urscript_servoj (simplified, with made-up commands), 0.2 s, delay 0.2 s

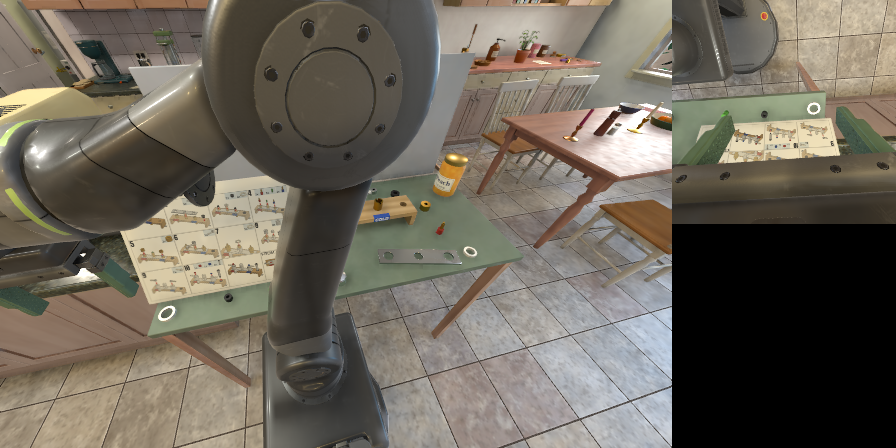R joints -86 1 90 0 89 86, 146 310 349, 0 0 -100, 0 100 0, 110. Torso joints 540. Base. Head -14 46. Camera -93 -17 662, 68 -17 -72, -24 -97 0
servoj([-1.4990, 0.0114, 1.5792, 0.0011, 1.5513, 1.4985])
rq_move(0)
set_torso([0.540])
set_base([0.000, 0.000, 0.0000])
set_head([-0.2385, 0.7977])

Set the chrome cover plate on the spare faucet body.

servoj([-1.2222, -0.0739, 1.6229, 0.0153, 1.5979, 1.2225])
rq_move(88)
set_base([0.000, 0.000, -0.0001])
